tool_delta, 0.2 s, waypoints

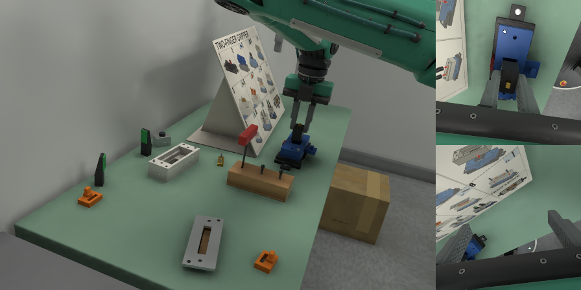R 240 188 1204, 0 100 0, 67 0 74, 110. L 247 333 914, -1 100 0, 92 1 -38, 23. Camera 1217, 5 41 91, 99 -12 0

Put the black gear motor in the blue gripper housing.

L500500504500500500477
